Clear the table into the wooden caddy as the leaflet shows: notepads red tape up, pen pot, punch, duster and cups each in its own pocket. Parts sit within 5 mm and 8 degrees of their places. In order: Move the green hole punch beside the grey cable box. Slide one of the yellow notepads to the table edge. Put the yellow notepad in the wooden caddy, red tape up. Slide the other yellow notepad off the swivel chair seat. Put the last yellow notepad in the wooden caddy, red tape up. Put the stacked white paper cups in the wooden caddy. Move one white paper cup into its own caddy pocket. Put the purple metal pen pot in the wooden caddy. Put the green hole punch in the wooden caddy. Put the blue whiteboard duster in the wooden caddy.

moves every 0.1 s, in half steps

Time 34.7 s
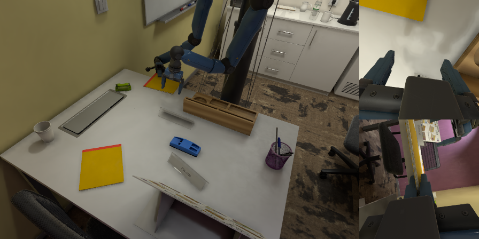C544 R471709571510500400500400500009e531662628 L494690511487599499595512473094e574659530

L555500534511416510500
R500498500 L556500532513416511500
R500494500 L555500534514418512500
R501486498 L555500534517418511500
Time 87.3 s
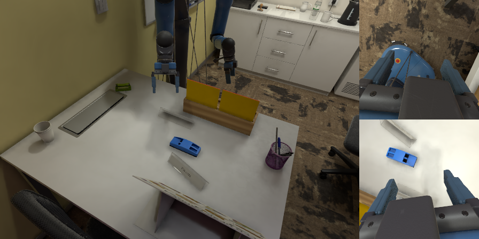C544 R487651451504582443400501495094e483661539 L589696553524597489458500409094e571660637

R498522499e500522500 L498522499e500522500
R498538499e499536502 L500536500e500536500
R500548500e499542506 L500546500e499540502
R502548501e499542506 L500548500e501540503
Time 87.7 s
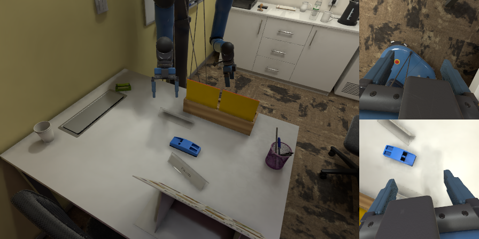C544 R487660451504582443400501495094e482668540 L589704553524597489458500409094e571667637

R502542501e501540503 L499544502e499540502
R500538500e500540500 L499540502e500540500
R498538499e500540500 L500538500e500540500
R498538499e500540500 L500536500e500540500
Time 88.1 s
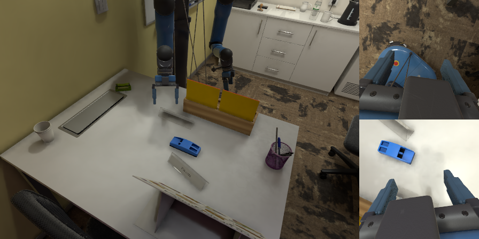C544 R487669451504582442400501495094e482677541 L589714553524597489458500409094e571676637

R500534500e500538496 L500532500e501540498
R502520501e501532489 L500522500e500536496
hold
hold
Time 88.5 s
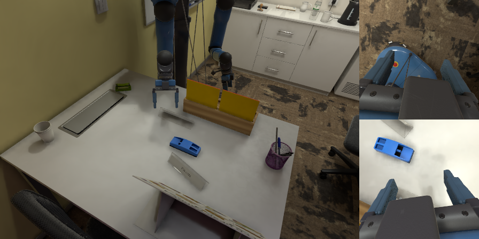C544 R487674451504582442400501495094e483684539 L589719553524597489458500409094e571683636

hold
hold
hold
R486502497500502500500
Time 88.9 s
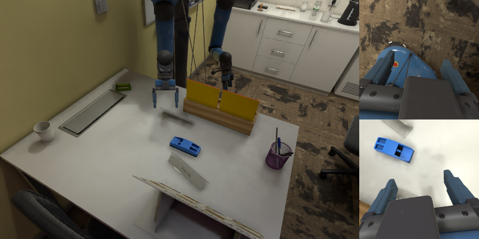C544 R487674451504582442400501495094e483684539 L589718553524597489458500409094e571683636

R468504497500506500500
R443506494502510501500
R418508490501516503500
R396510489499520502500
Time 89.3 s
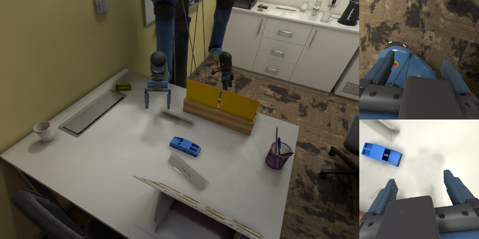C544 R475675449499582443400500503094e480684539 L589718553524597489458500409094e571683637

R383512489499522502500
R377512486498522504500
R377510486498522504500
R377510486498524504500
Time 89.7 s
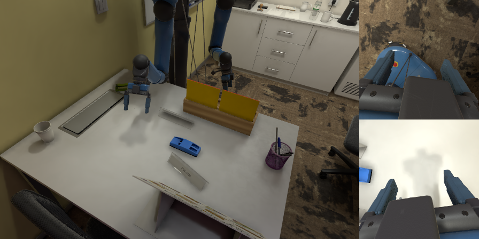C544 R448678446488581443402499519094e475683536 L589718553524597489458500409094e571683637

R377510488498524504500
R377510488496524503500
R377510486496524504500
R377510486496524504500
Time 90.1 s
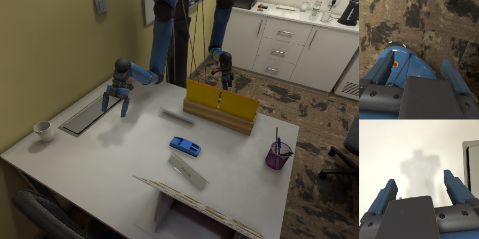C544 R421680444477580445407498537094e467681532 L589718553524597489458500409094e571683637

R377510486496524504500
R377510486496522504500
R377508488494522504500
R377508488493522505500
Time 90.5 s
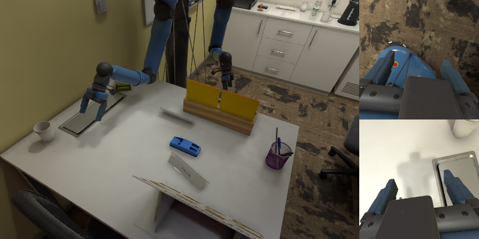C544 R393683441466578447415498552094e457676526 L589718553524597489458500409094e571683637

R377508486493522505500
R377508486493524505500
R382508486493522505500
R394508488494520504500
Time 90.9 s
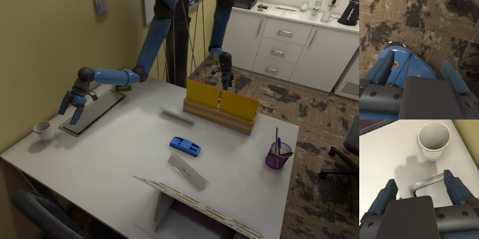C544 R366685438455574450425498566094e445670521 L589718553524597489458500409094e571683637

R409506490492516503500
R435502492494512504500
R462500495496508503500
R484498496
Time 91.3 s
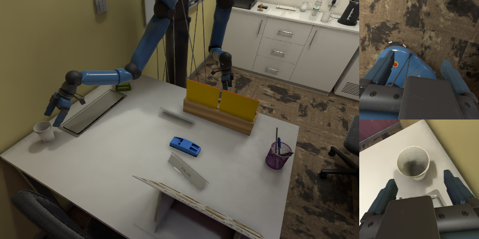C544 R350687437449571452431500573094e438664517 L589718553524597489458500409094e571683637

hold
hold
hold
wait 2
R501500498
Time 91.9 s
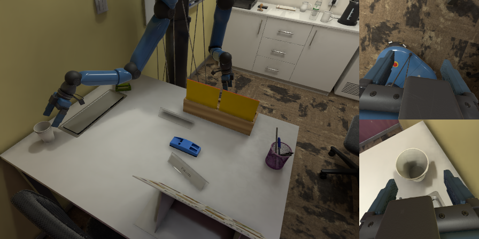C544 R350687437449571452432500573094e438664517 L589718553524597489458500409094e571683637

R502500496
hold
hold
hold
R494512490500500500488
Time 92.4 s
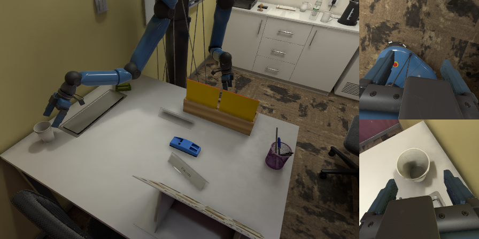C544 R350687436449571452432500573094e438663517 L589718553524597489458500409094e571683637

R487528480
R483542471
R483550467
R483544471
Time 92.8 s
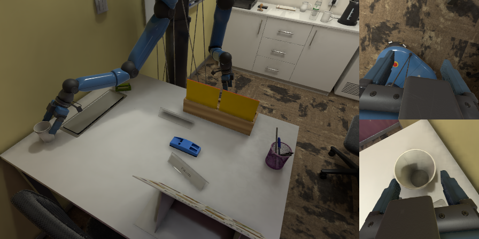C544 R347694431449571452431500573082e435659513 L589718553524597489458500409094e571683637

R483534480
R487520489
R492512494
hold
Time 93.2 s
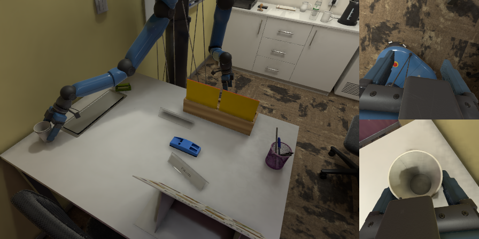C544 R344701427449571452432500573082e432655510 L589718553524597489458500409094e571683637

hold
R500500500
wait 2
R500500500500500500497
R500500500500500500496
hold
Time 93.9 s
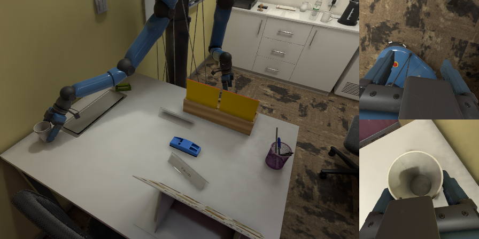C544 R343701427448571452432500573081e432654510 L589718553524597489458500409094e571683637

hold
R502498501500500500497
hold
R500500500500500500497
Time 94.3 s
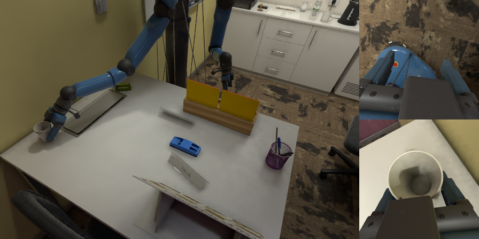C544 R343701427448571452432500573075e432655510 L589718553524597489458500409094e571683637

hold
R500500500500500500497
hold
R500500500500500500497
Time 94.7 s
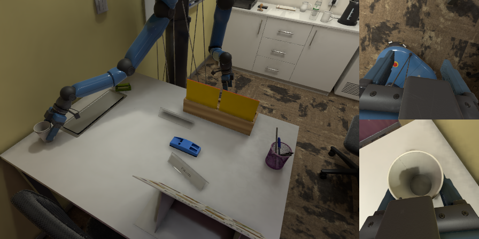C544 R343701427448571452432500573069e432654510 L589718553524597489458500409094e571683637

R500498500
R500498500500500500497
hold
hold
hold
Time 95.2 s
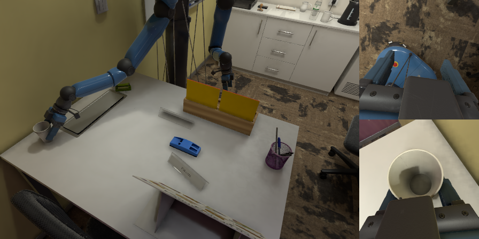C544 R343701427448571452432500573065e432654510 L589718553524597489458500409094e571683637

R500492500 L508494488497502501460
R500482500 L518486473496502500460
R500466500 L533476452491504500460
R506454501 L548468430487506500500
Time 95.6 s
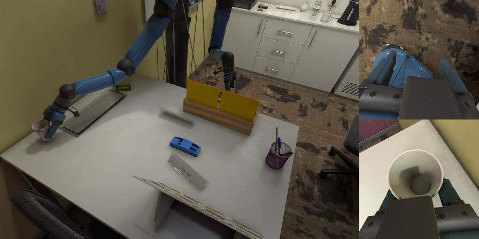C544 R343697427449571452432500573065e432655510 L593716547523596485456497410080e570684631

R529454505501496498500 L560460416484508501460
R556462508504490497500 L566454412482508500460
R588472512505484498500 L571450415481508497469
R612482518507482499500 L577448422482508496500
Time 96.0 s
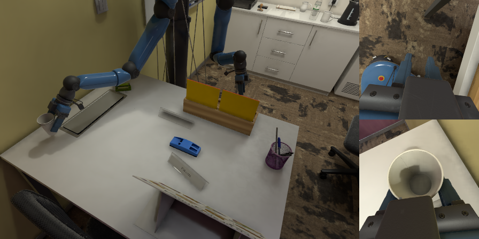C544 R355689429453573450426499568065e439662513 L607706528522593471451485414022e573685614

R621488522508480497500 L584446430483508494500
R622488520508478497500 L588444436482506491500
R622488520506478496500 L591442443482506491500
R622488520506480496500 L591442447485506490500
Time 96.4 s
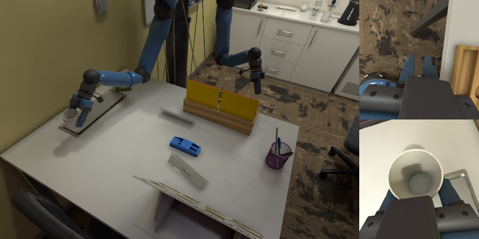C544 R382686433462576447417497555065e452672521 L627693513524587458445477420020e581683598

R622488520506480496500 L582444443489510490500
R622488520506478496500 L566448435493514492500
R622488520506478496500 L539456421502520496500
R622488520504478496500 L513460411510528498500
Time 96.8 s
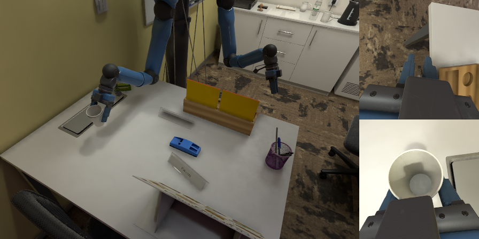C544 R410682438472579445409497542065e463678527 L641682498523584452435476427020e592677583

R623488519504478497500 L491462402516536499500
R620488520504478497500 L472462399521540502500
R622488520504478497500 L460454402521542502500
R622488520504478497500 L453448410521544504500
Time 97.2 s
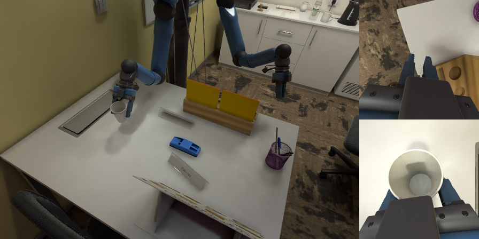C544 R437679442482581443403497526065e472682533 L636673475510591460416486447020e600661560

R622488520504478497500 L450446421518540504500
R623486521502476496500 L453448434516536504500
R623486521502476496500 L464462455512526504500
R619486521502478496500 L479476474505516503500
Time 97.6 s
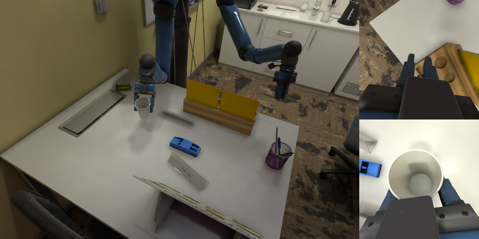C544 R464676447493582443400498509065e478683538 L626663461497596471405488470020e601643544

R611486520502480496500 L492490489
R597488517501482498500
R570494512499488497500
R541496507499492497500 L500500500500500500500
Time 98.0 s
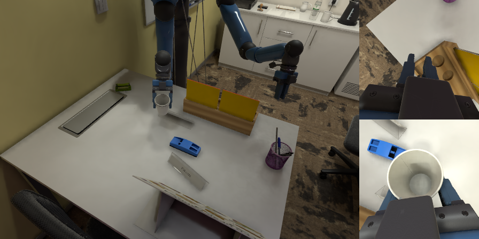C544 R485674451501582443400499497065e482684539 L625662459496596472405488473020e601641542

R519498503
hold
L500498500
hold
hold
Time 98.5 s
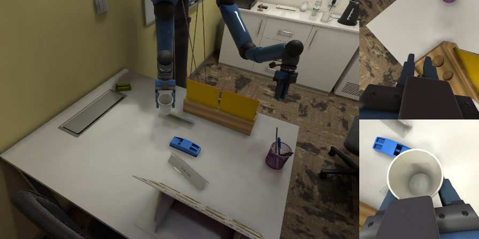C544 R487674451503582443400500495065e483684540 L625662459496596472405488473020e601641542

hold
B499502498
B496507490
B491516478
B486525467
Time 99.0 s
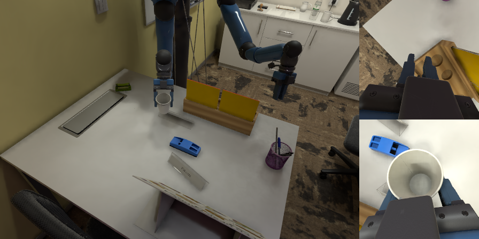C544 R483674455501582443400500499065e482684544 L622662458495596473404488476020e601641543

B483533458
B480538450
B478543443
B477547438
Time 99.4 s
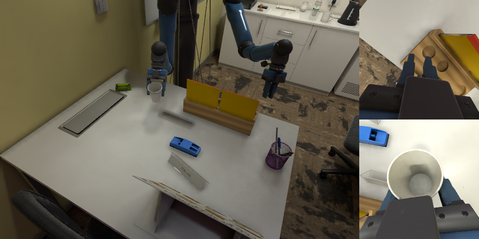C544 R471674478492582443401500514065e483684566 L609662461491596473401488491020e601641547

B476549436
B476548436
B476547438
B478544442
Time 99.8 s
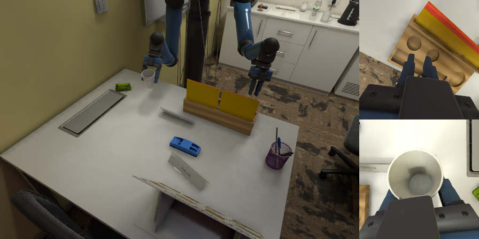C544 R462674506482582445405500531065e490684594 L594661465486596475401488508020e601641552

B480539448
B483533456
B486526465
B490518475
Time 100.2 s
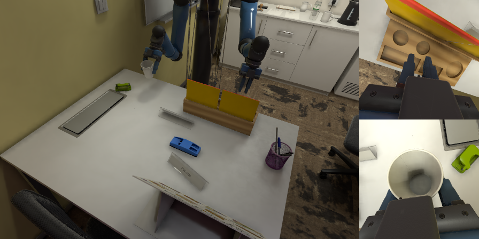C544 R458674533474582449411500546065e498684612 L582661471482596478404488524020e602641555

B495509487
hold
hold
hold
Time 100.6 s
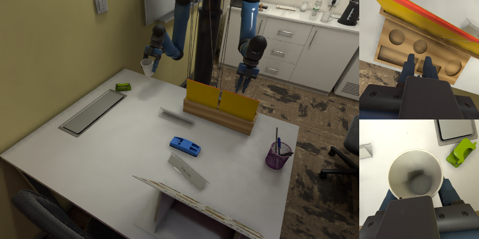C544 R457674537472582450412500548065e499684615 L579662472482596478404488526020e602641555

hold
hold
hold
hold
